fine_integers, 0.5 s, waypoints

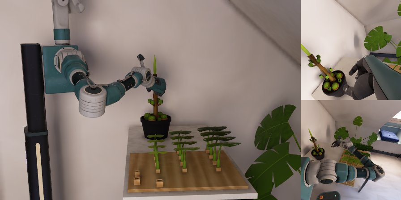R 450 -138 306, 7 83 -55, 100 -10 -1, 15, tips 15 26 124, 15 68 125, 6 43 74, -10 40 66, -21 39 60. Base. Camera -196 -1810 594, 35 92 -19, 93 -35 -2
45003,-13847,30554,-17158,-15503,-9125,1522,1463,2561,12404,1542,6834,12487,643,4332,7428,-956,4012,6615,-2122,3912,5970,0,0,0

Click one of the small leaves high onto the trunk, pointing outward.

33440,-26179,19741,-17805,-13485,-10911,1534,1474,2536,12407,1526,6862,12490,658,4334,7432,-960,4016,6672,-2097,3915,6043,7,6,1
